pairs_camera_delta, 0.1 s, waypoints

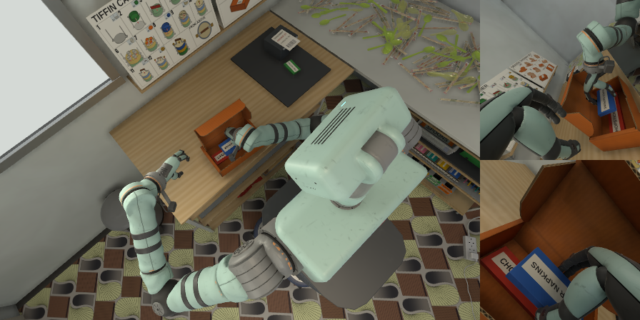R -25 -72 1007, 9 35 93, -60 -73 33, 53, tips 13 6 104, 17 71 106, 3 72 105. L -185 20 818, 22 2 98, -33 94 5, 36, tips 12 -15 104, 18 -63 105, 3 -64 105. Base. Camera 1764, -9 -35 -93

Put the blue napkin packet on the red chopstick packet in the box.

R: position x=-4 y=-1 z=+11 grip=-14 thumb thumb_x=+1 thumb_y=+10 thumb_z=+0 index index_x=+1 index_y=-6 index_z=+0 middle middle_x=+0 middle_y=-5 middle_z=-1 | L: position x=+0 y=+0 z=+0 rotation rx=+0.0 ry=-0.2 rz=+0.2 grip=-1 thumb thumb_x=+0 thumb_y=+0 thumb_z=+0 index index_x=+0 index_y=+0 index_z=+0 middle middle_x=+0 middle_y=+1 middle_z=+0 | base forward=+0 left=+0 turn_left=+0.0
